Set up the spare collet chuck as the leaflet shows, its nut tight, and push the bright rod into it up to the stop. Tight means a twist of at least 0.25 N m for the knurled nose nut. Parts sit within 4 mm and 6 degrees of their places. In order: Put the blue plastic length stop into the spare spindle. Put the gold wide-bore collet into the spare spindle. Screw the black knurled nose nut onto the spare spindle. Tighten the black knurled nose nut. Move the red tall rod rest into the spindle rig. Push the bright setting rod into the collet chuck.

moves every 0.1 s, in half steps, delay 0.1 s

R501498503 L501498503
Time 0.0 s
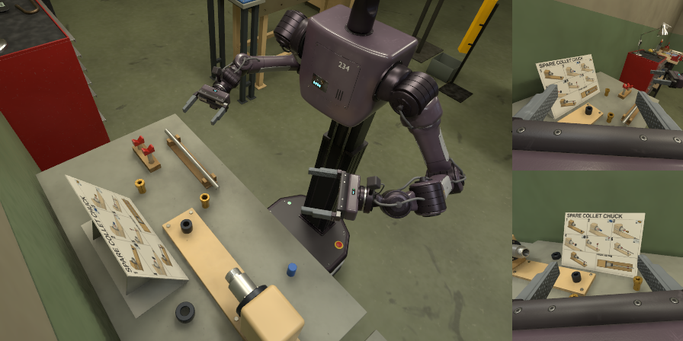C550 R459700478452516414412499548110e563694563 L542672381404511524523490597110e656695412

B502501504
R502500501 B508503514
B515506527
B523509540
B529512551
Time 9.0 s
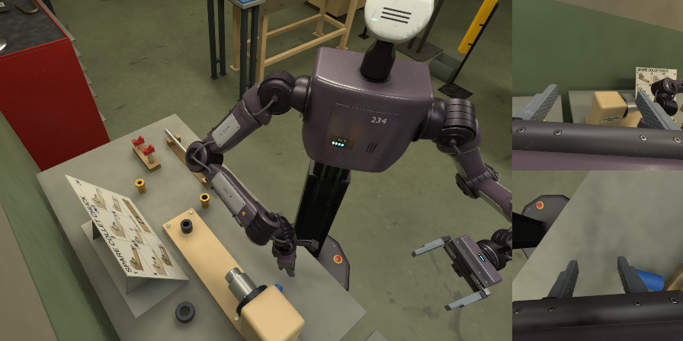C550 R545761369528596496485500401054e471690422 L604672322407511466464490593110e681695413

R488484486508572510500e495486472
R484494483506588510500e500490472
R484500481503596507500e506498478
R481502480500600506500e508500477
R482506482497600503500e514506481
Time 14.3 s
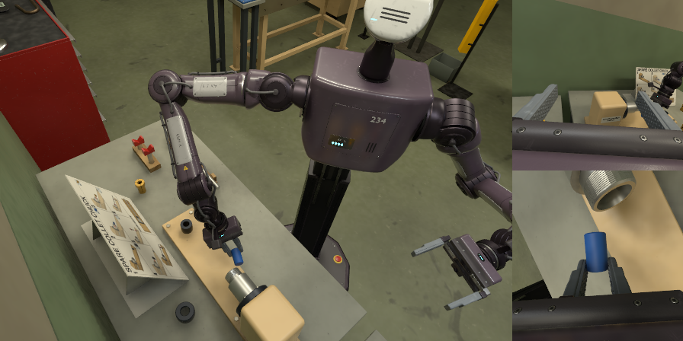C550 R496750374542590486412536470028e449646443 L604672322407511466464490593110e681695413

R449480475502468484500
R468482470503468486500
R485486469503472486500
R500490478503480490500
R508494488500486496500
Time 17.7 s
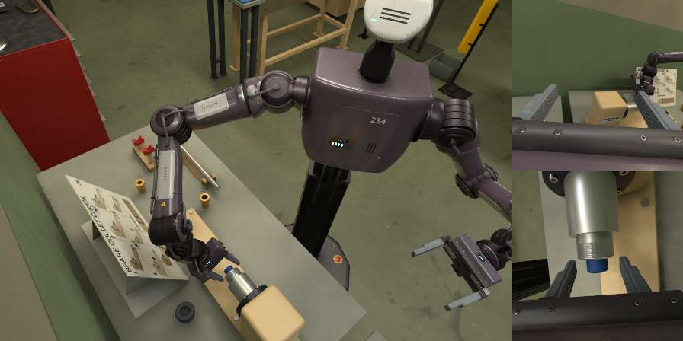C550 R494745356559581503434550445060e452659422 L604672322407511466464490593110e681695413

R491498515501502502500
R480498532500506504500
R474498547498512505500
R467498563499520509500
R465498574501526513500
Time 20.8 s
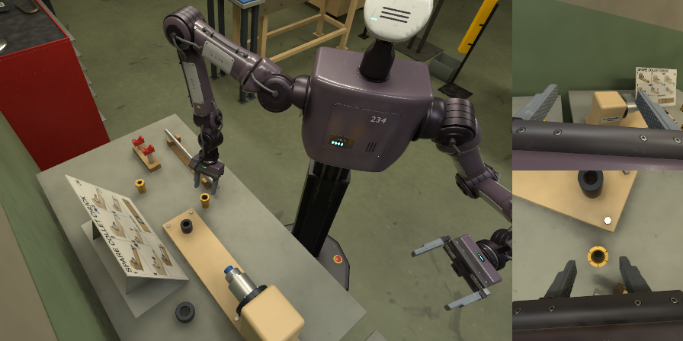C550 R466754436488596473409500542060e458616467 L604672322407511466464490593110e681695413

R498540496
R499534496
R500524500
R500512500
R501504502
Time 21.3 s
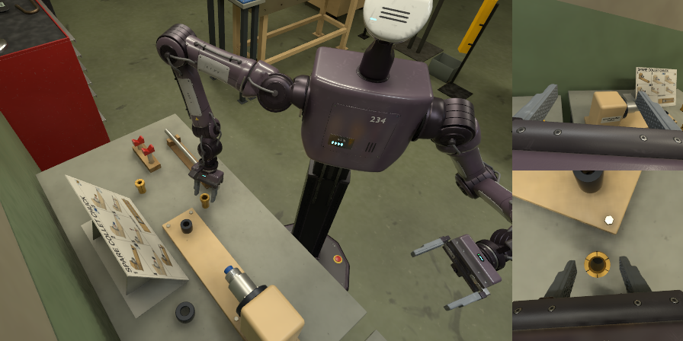C550 R466763435488596474409500542060e454624463 L604672322407511466464490593110e681695413

hold
R503500501
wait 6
R503498501500500500460
R503498501500500500460
R501500502498500501460
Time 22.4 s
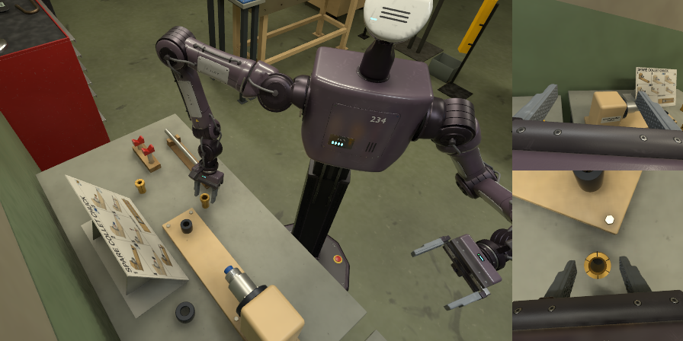C550 R466764435488596474409500542060e454625462 L604672322407511466464490593110e681695413

hold
R502498504500500500460
R503498501500500500463
hold
hold
R501494502
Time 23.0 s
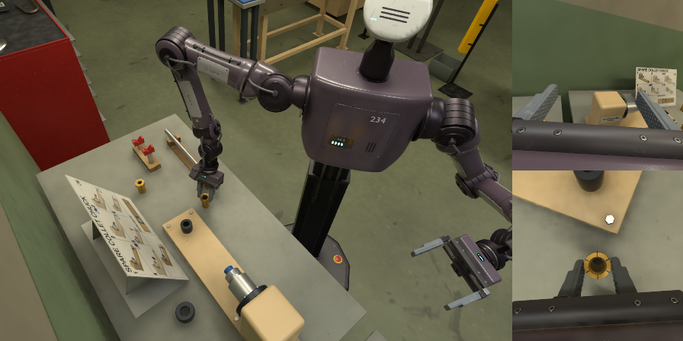C550 R466764435488596473409500542037e454625462 L604672322407511466464490593110e681695413

R503488501499500498500
R503480497500504494500
R503470492500508489500
R507464484498512484500
R510466477497518476500
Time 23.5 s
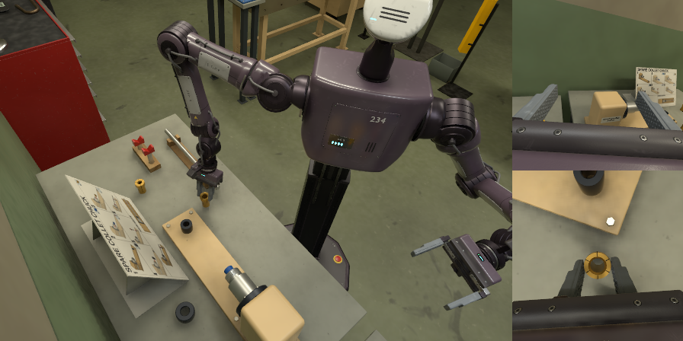C550 R466759434493596473411506546037e457618466 L604672322407511466464490593110e681695413

R510470472497520471500
R509472468497522471500
R509476464497522471500
R508478462499520470500
R508482462496520469500
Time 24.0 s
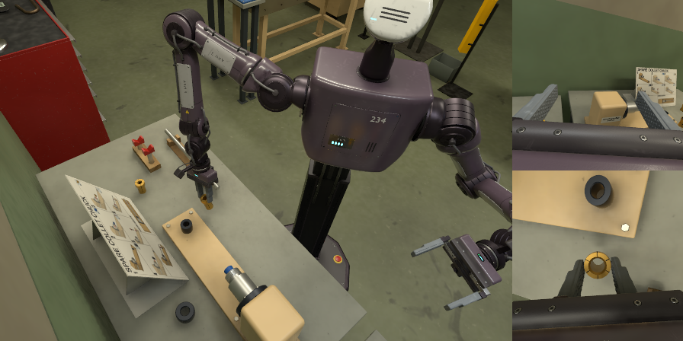C550 R468753426511595470425527560037e459614468 L604672322407511466464490593110e681695413

R508484460496522469500
R509486458497522471500
R509488458497522471500e494522502
R509490458496522469500
R511492459496520469500
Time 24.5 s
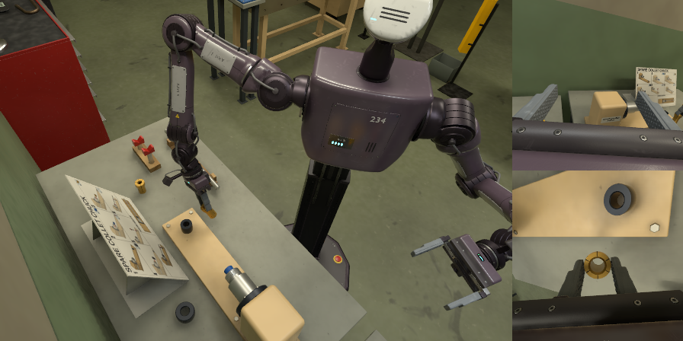C550 R470749414531588464450547572037e458617469 L604672322407511466464490593110e681695413

R511492457497520471500
R511492457497522471500
R511492457497522471500
R511492457497522471500
R511494457496522469500
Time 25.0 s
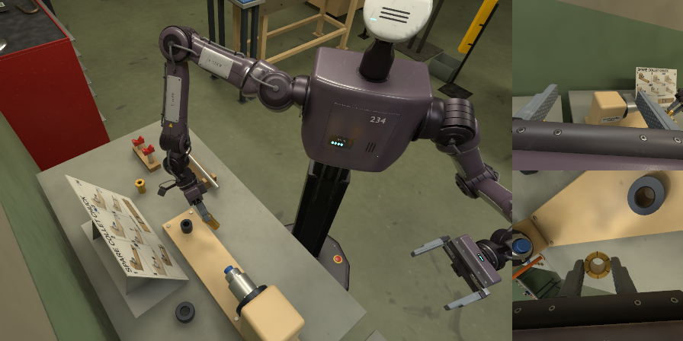C550 R473748402546575453481560578037e455625466 L604672322407511466464490593110e681695413

R511494457496522469500
R511494459497520471500
R513494458497520471500
R515494457496522469500
R513492458496522469500
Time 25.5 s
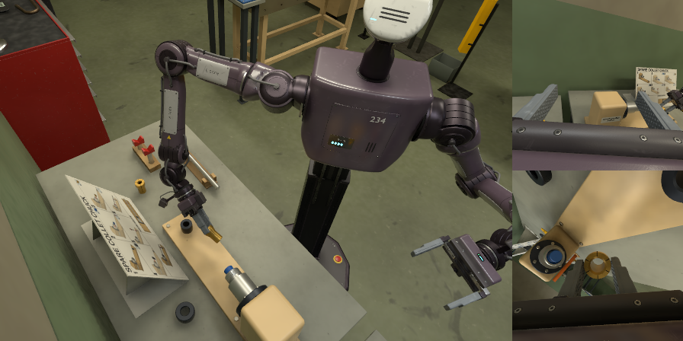C550 R475747389555559441515562577037e452633461 L604672322407511466464490593110e681695413

R514492460497522471500
R516492459497522471500
R518492458496522469500
R518492460496522469500
R519492462497520471500
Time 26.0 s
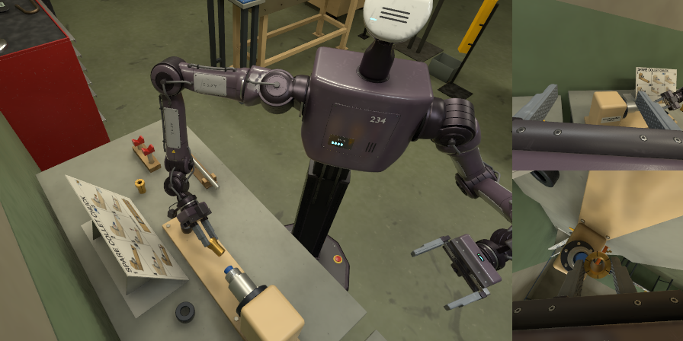C550 R479745377556541428548555568037e449642451 L604672322407511466464490593110e681695413

R519490467498518473500e501538471
R515492474497516477500e502530484
R512496487498512486500
R507496491497506493500
hold
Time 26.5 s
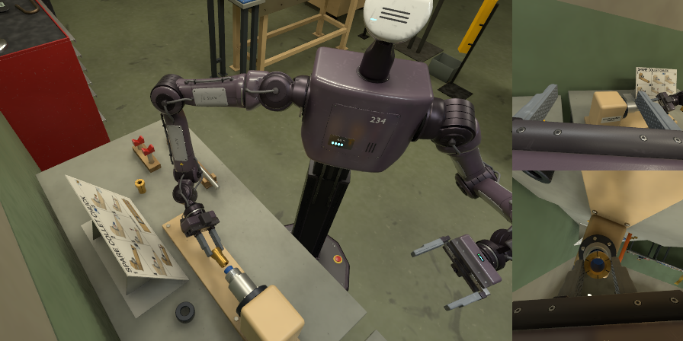C550 R483744369552528419569543558037e449650444 L604672322407511466464490593110e681695413

hold
hold
hold
R504496500
R507496497499500498500
R510496492
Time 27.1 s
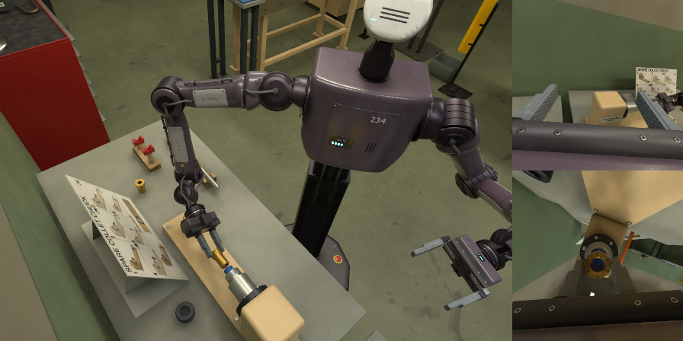C550 R484744368551526418570542558037e449651443 L604672322407511466464490593110e681695413

R514498486
R518496482
R520496479
R520498479
R520498479497500499500
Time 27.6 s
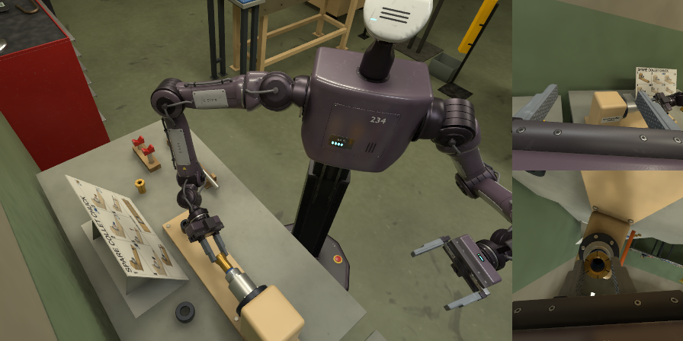C550 R487744364551526418570542558037e449652442 L604672322407511466464490593110e681695413

R520498479
R520498479
R520496481
R518496482
R516496485
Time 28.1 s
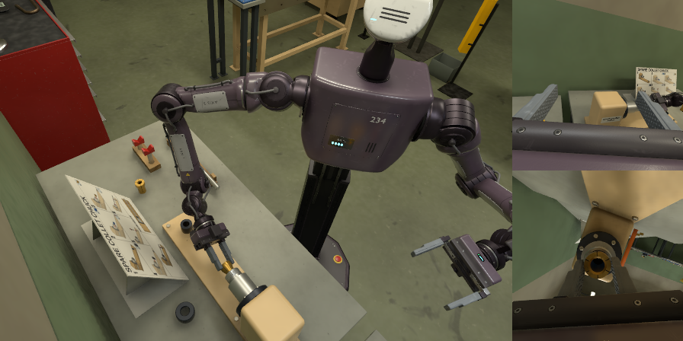C550 R492744358551525418570542557037e450654439 L604672322407511466464490593110e681695413

R513496488
R510498492
hold
R503498501
hold
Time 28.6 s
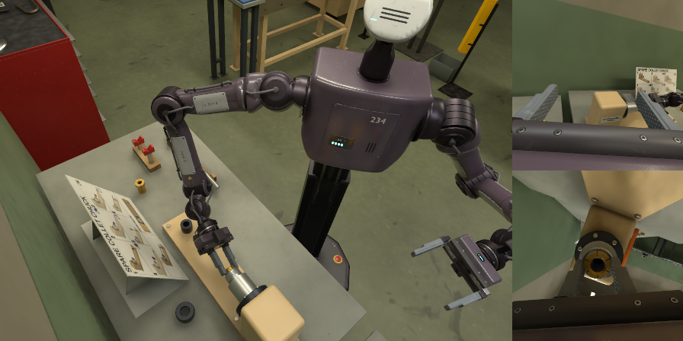C550 R495744354551525418570542557037e450655438 L604672322407511466464490593110e681695413

hold
R501498502500500500540
R501498502500500500540
R503498501500500500540
R503498501500500500540
R501498502500500500540
R501498502500500500534
hold
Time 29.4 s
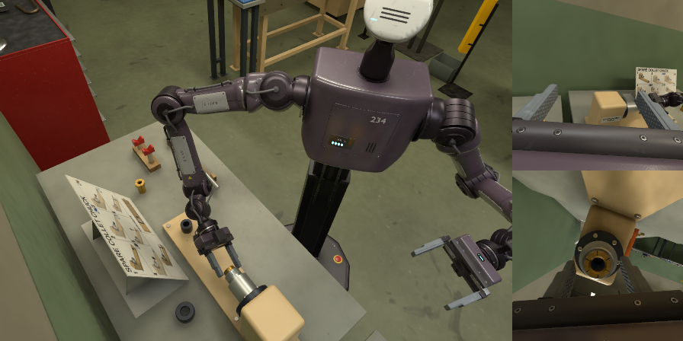C550 R495744354551526418570542557069e450655438 L604672322407511466464490593110e681695413

hold
hold
hold
R498500505
R494498511
R492496518499496503500
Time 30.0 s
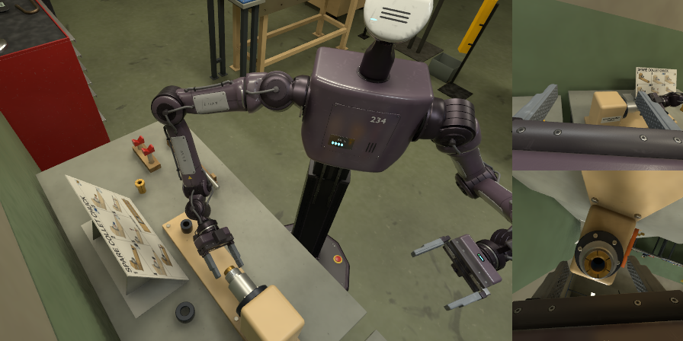C550 R494744355552526418570542557081e450654438 L604672322407511466464490593110e681695413

R492490527496492506500
R497482529494486511500
R505476528493478516500
R511470528492474518500
R516466528491472521500
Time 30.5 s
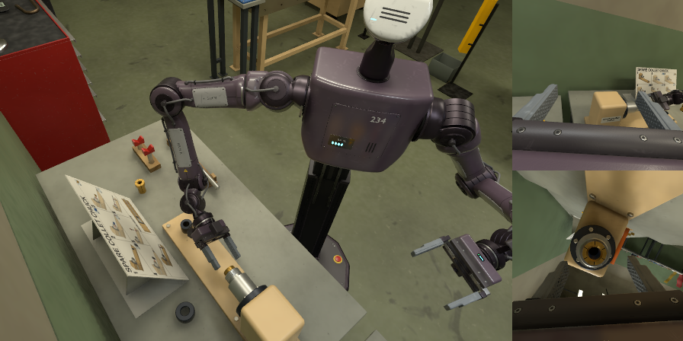C550 R493740361558527423560549563081e449649443 L604672323407511466465490593110e681695413

R519464525491468521500
R518464523491468521500
R515464522490468523500
R513464521490468523500
R510462515491470521500
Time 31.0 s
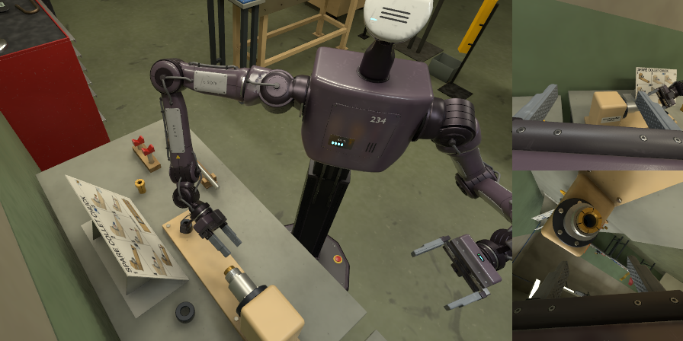C550 R498731367571535439529565571081e450639453 L604672322407511466464490593110e681695413

R507462508491470521500
R502468499492468523500
R495474489492468523500
R490484480491470521500
R484496476491470521500
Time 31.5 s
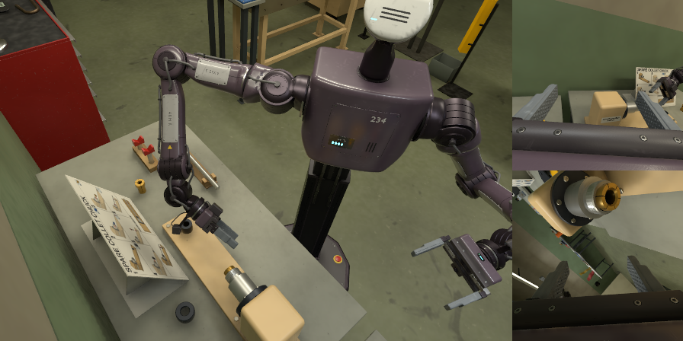C550 R498722368578546458494573568081e451635456 L604672323407511466464490593110e681695413

R481504473491468521500
R478510472490468523500
R479514474490470523500
R479518476492470523500
R479522476492470523500
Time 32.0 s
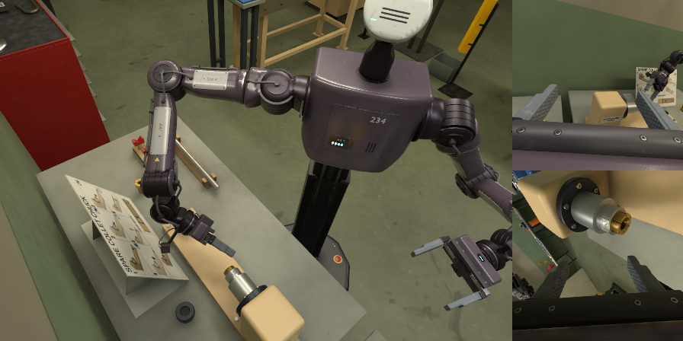C550 R492724360577559476460574554081e448641445 L604672322407511466464490593110e681695413

R478524477491470521500
R476524477489470522500e499512434
R477526479490470523500e502508435
R477526479490470523500
R477528481492470523500
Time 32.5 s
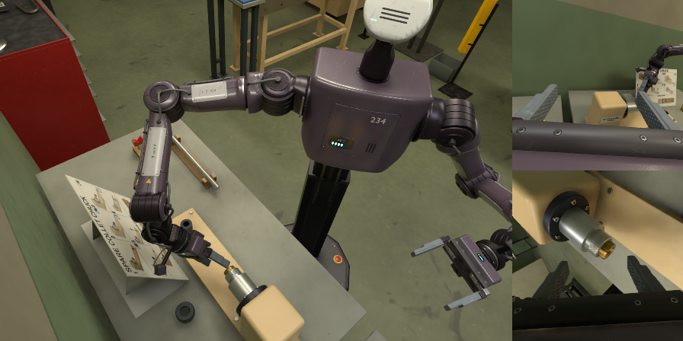C550 R485731353567574492431566530081e449646425 L604672322407511466464490593110e681695413

R477528479492470523500
R477530479490468523500
R477530479490468523500
R475528480490470523500
R475528480490470523500
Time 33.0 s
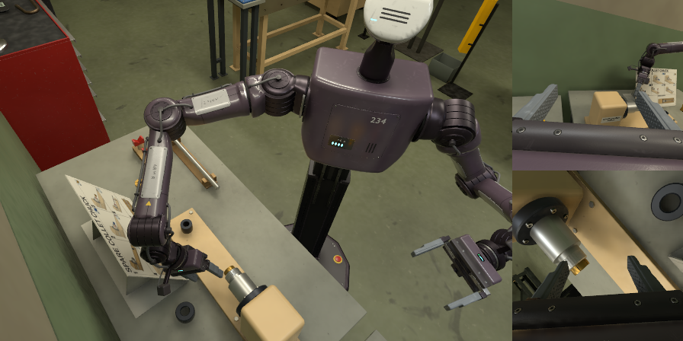C550 R479739347552585502415552504081e452648414 L604672322407511466464490593110e681695413

R475530482492470523500
R475530482490470523500
R475532482489470522500
R475532482489470522500
R474530483490472523500
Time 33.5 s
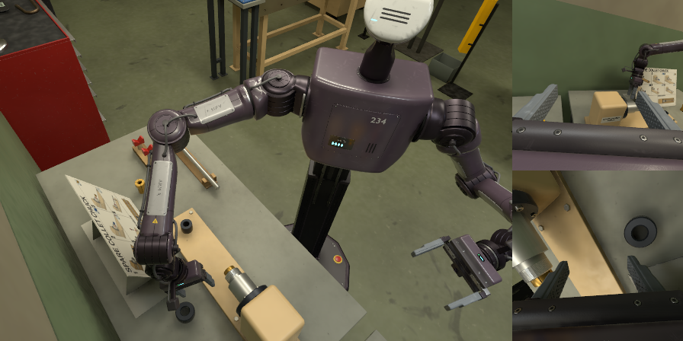C550 R472748342532595506409532474081e455648404 L604672322407511466464490593110e681695413

R475530482490470523500
R475530480489470522500
R475528482491472521500
R478528483491474521500
R481522486492478516500
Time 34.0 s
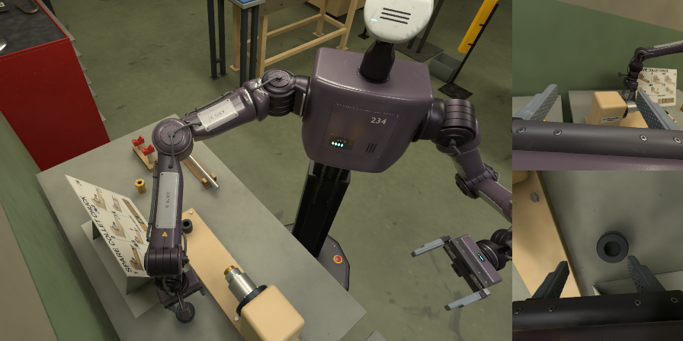C550 R464757336510599504416511447081e459650398 L604672322407511466464490593110e681695413

R488514492496484510500
R493506499499492507500
hold
R501498502498500501500
hold
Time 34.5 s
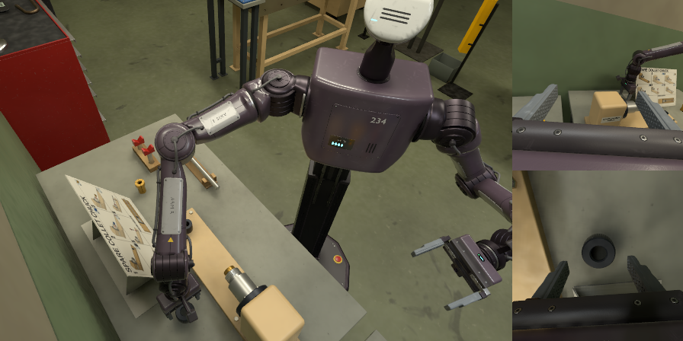C550 R461760334501600501423501437081e460650396 L604672322407511466464490593110e681695413

hold
R501506502
R501516502
R501528502
R501536502
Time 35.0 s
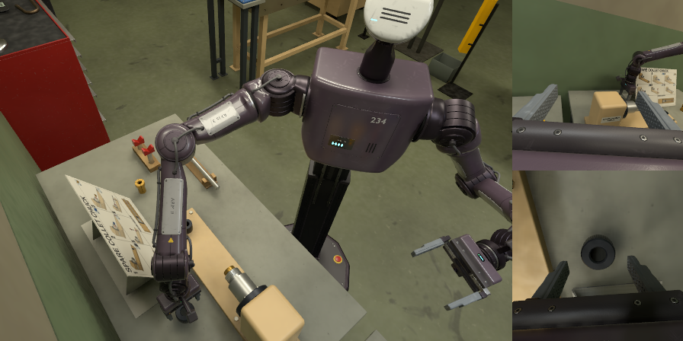C550 R461763333501600500423500437081e461652395 L604672322407511466464490593110e681695413

R501536502
R501534502
R501528502
R502522504
R501514502
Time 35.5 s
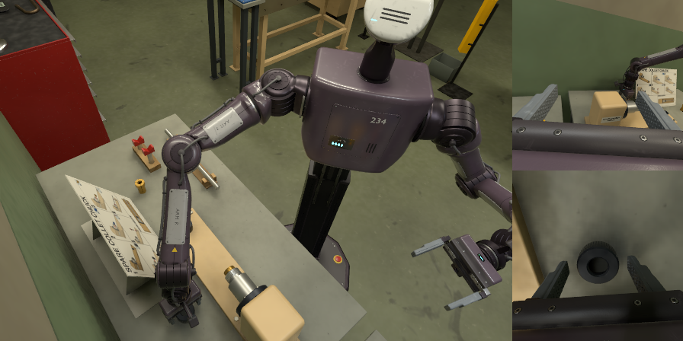C550 R461772333501600500423501437081e464657393 L604672322407511466464490593110e681695413

R501508502
hold
hold
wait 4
R499496503
hold
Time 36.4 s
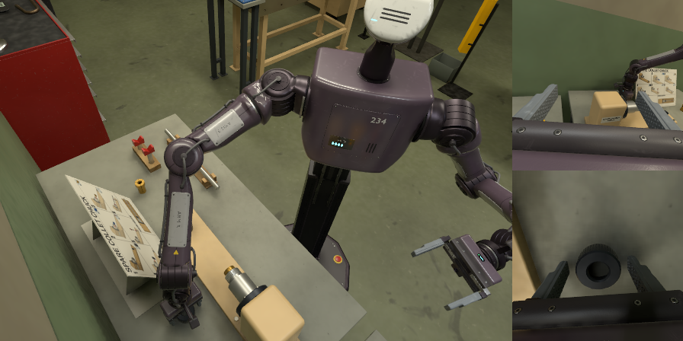C550 R461774333501600500423500437081e465658392 L604672322407511466464490593110e681695413

hold
hold
R501500502500500500460
R501500502500500500460
R502498504500500500460
hold
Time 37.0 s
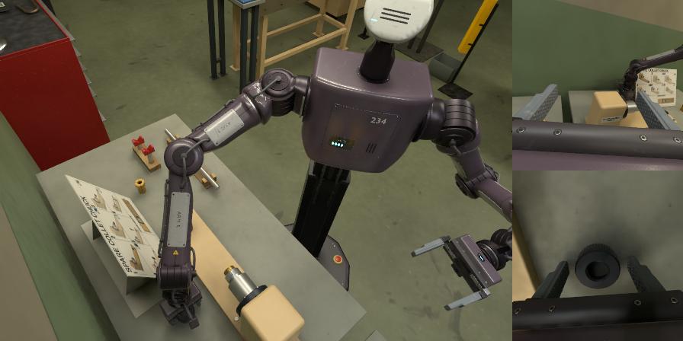C550 R461774333501600500423501437081e465658392 L604672322407511466464490593110e681695413

R501498502
R501498502500500500460
R501498502500500500490
R501498502500500500490
R503496501498500501490
R503488503
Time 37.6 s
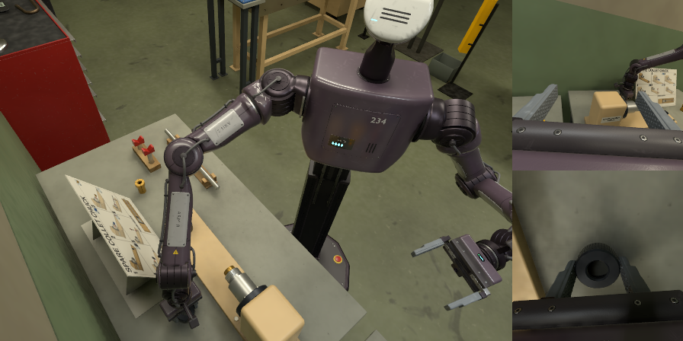C550 R461774333500600500423500437058e465658393 L604672322407511466464490593110e681695413

R506480504495498498500
R510472509486496493500
R515470516478494489500
R521470520471492488500
R526472522468490485500
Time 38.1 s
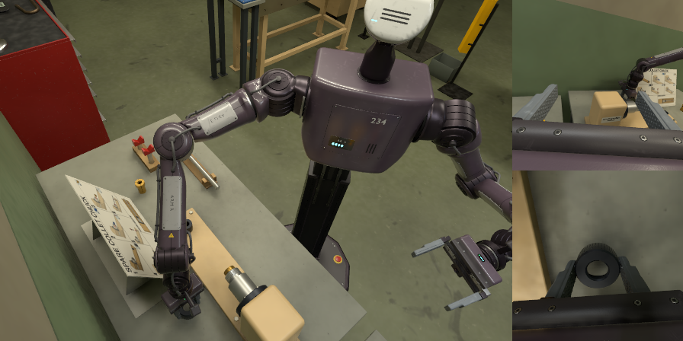C550 R464768335506599488425496434058e458654401 L604672322407511466465490593110e681695413

R527472524467490483500
R525472524465490484500
R526474526465490484500
R524474527465490482500
R523474530465490484500
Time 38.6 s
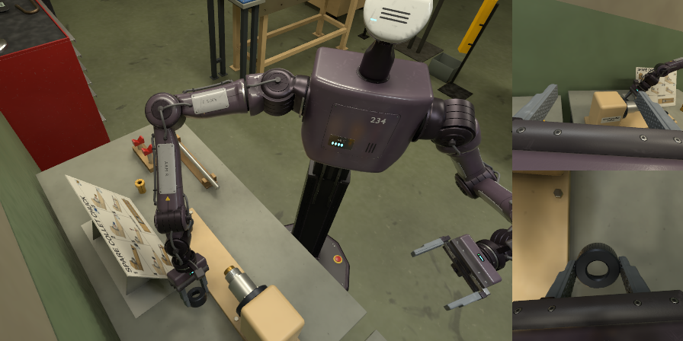C550 R470762342522588459430485430058e450650425 L604672322407511466465490593110e681695413

R522476532465490484500
R520476533465490484500
R517476532465490484500
R518476534465490484500
R519476536465490484500
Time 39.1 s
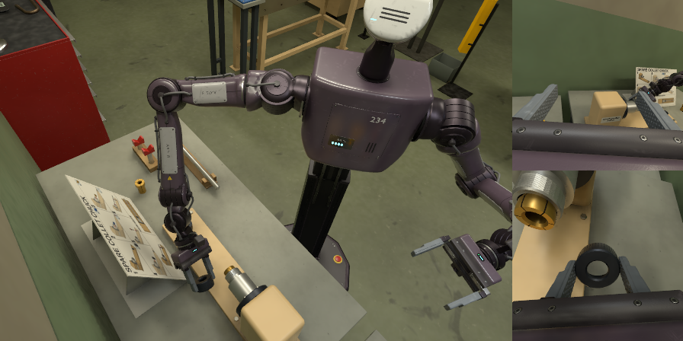C550 R476755350539566436433473431058e448647439 L604672323407511466465490593110e681695413

R518476534465492484500
R518476534465492484500
R522476534464490485500
R525476531464490485500
R529476525465490484500
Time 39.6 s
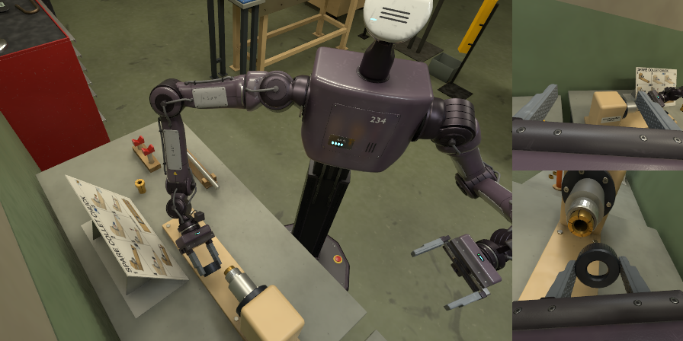C550 R481749360554533423434459436058e450653440 L604672322407511466464490593110e681695413

R534476514465490484500e515560468
R536476505466492486500
R535480495469492487500
R526486489476494488500e525562492
R516492491484496493500e520544501
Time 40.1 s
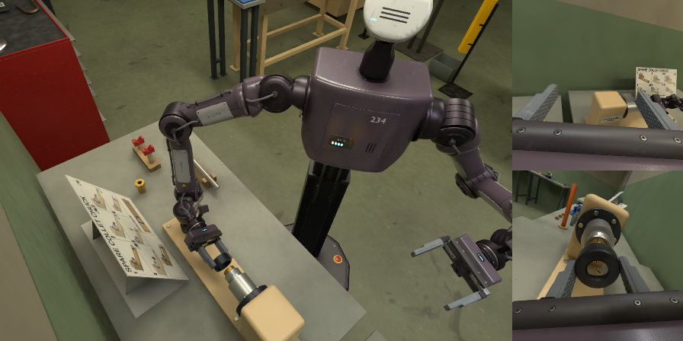C550 R490744360563503423433451444058e455670435 L604672322407511466464490593110e681695413

R506494500492498497500
R503496501
hold
hold
hold
R502496499
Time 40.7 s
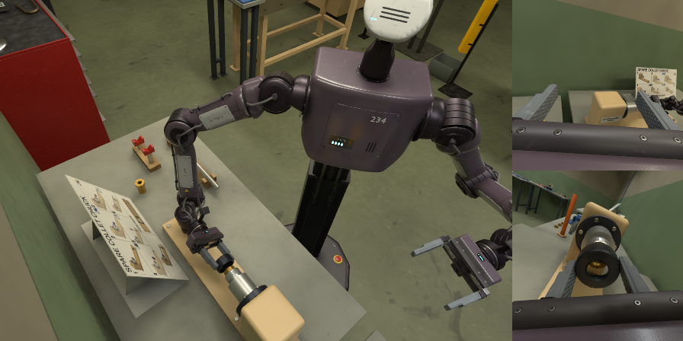C550 R490744360564500423433450445058e456672435 L604672322407511466464490593110e681695413

R505496496
R508498493
R511500489e500502504
R514498488
R514498488
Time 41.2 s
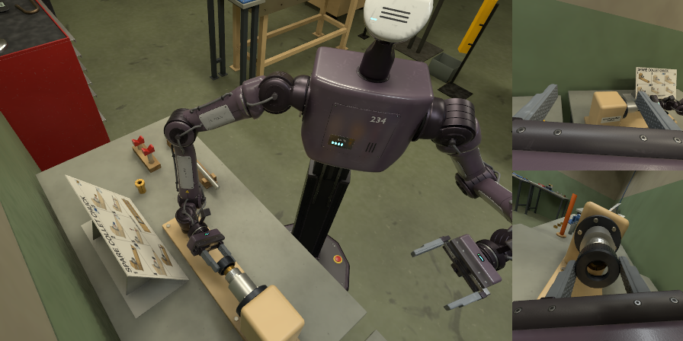C550 R492744358564499423433450445058e456672435 L604672322407511466464490593110e681695413

R514496486
R513498488
R510498492
R509496494503500497500
R506498498518500475500
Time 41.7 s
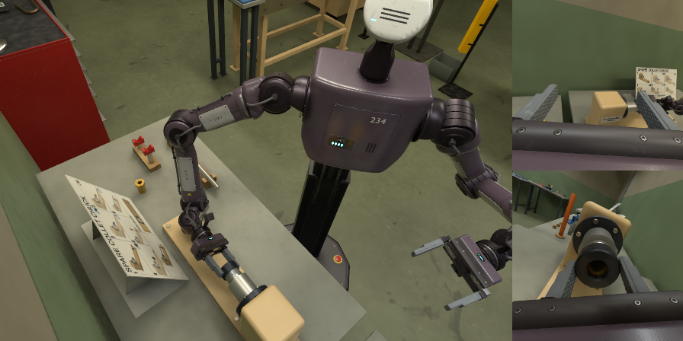C550 R495744354564500423433450445058e456672434 L604672322407511466464490593110e681695413

R503498501539500452500
R503498501554500435500
R503498501559500428500
R503498501562500425500
R503498501564500422500
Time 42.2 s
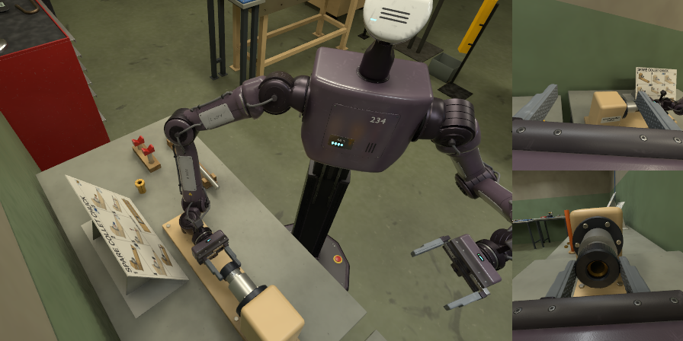C550 R495744354564499423423507436058e456673436 L604672323407511466465490593110e681695413

R503498501564500422500
R503498501564500422500
R503496501564500422500
R503496501564500423500
R503496501564500423500
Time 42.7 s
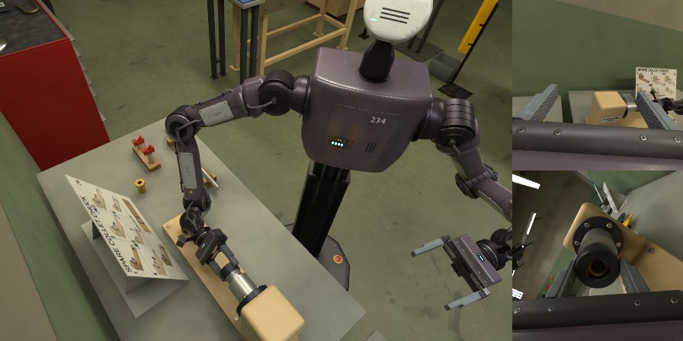C550 R495744354563499422461586467058e457673440 L604672322407511466464490593110e681695413

R503496501564500424500e500498504
R503496501564500424500
R503496501562500423500
R503496501564500423500
R503496501564500422500
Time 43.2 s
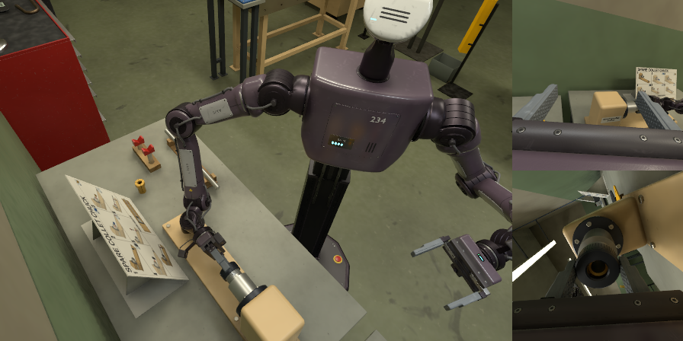C550 R495744354563500422531592525058e457672443 L604672322407511466464490593110e681695413

R503496501562500423500
R503496501562500423500
R502496499564500423500
R502496499564500423500
R502496499562500423500
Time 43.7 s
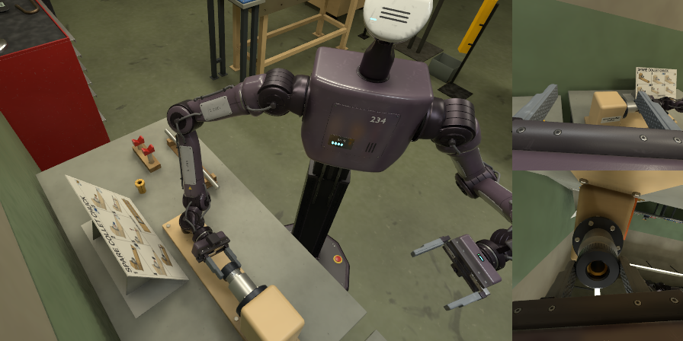C550 R495743354563501422576520562058e457672447 L604672322407511466464490593110e681695413

R500496500562500423500
R500496500564500422500e502504506
R502498499564500423500
R502498499564500423500
R500498500562500423500
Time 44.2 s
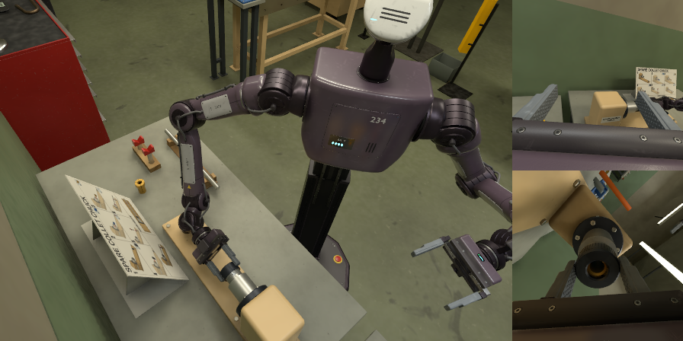C550 R495743354564501423551425542058e459674450 L604672322407511466464490593110e681695413

R501498502562500423500
R501498502562500423500
R503498501556500430500
R503498501546500443500
R503498501527500465500
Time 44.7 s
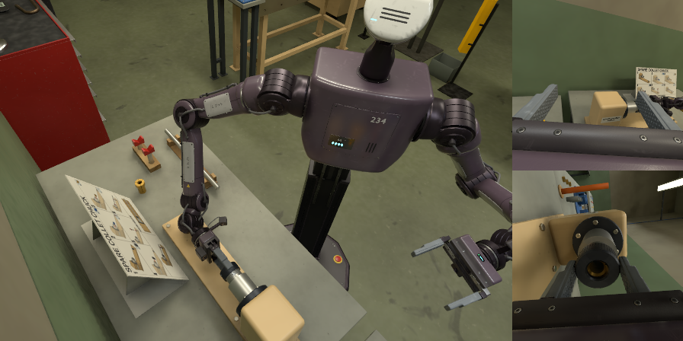C550 R495744354564500423493400493058e460675454 L604672322407511466464490593110e681695413

hold
hold
R501498502500500500511
hold
hold
hold
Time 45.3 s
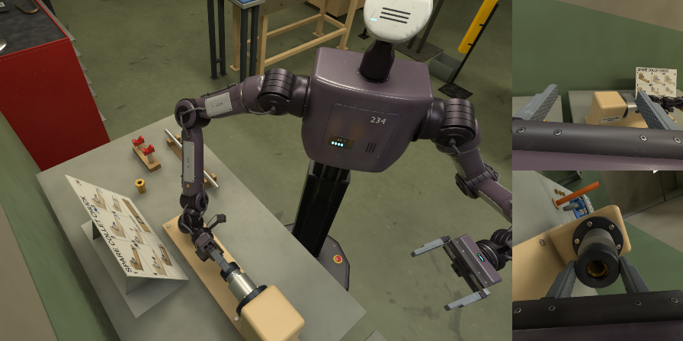C550 R495744354564500424478404481058e461676455 L604672322407511466464490593110e681695413

hold
hold
R501500502497500503500
R501500502480500525500
R503498501457500550500e491494484
R503498501443500566500
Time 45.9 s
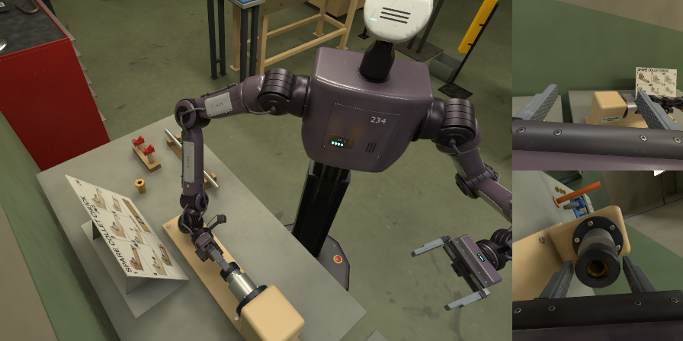C550 R495744354564500424486402487069e461676454 L604672322407511466464490593110e681695413

R501498502438500575500
R501498502435500578500
R501498502433500579500
R501500502433500579500
R501498502435500578500
